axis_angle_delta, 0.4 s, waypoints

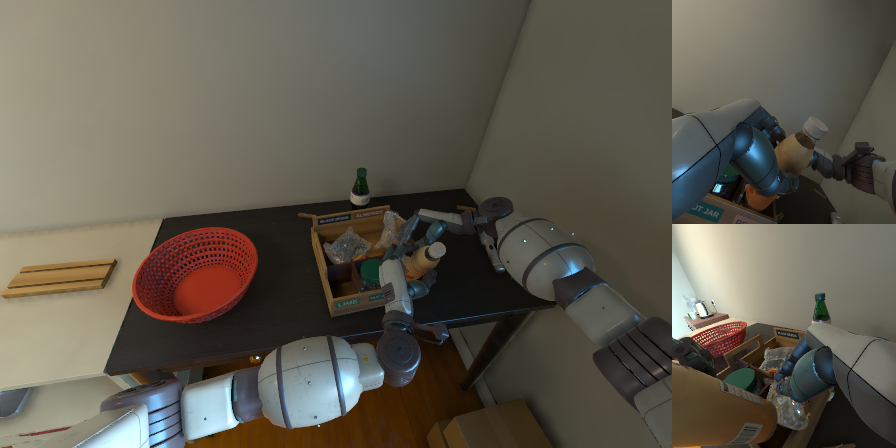R 782 -104 889, -40 59 -70, 71 68 17, 0, tips 20 46 154, 31 62 155, 6 71 154. L 662 -121 965, 80 -55 -24, -60 -67 -44, 49, tips 21 -17 153, 29 -87 155, 6 -85 154. Base. Head 8 42. Camera 140 11 1533, 74 10 -67, 14 -99 0

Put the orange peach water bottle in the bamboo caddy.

right position: 0.0 0.0 0.0; thumb: 0.3 1.0 -0.2; index: -0.1 -0.7 -0.2; middle: 0.0 -0.1 0.0
left position: 2.0 0.9 -0.4; rotation: -0.38 0.93 0.00 9.6; gripper: 3.4; thumb: 0.2 -2.5 -0.4; index: 0.0 1.6 -0.4; middle: 0.1 0.5 -0.2
base: 0.0 0.0 0.0
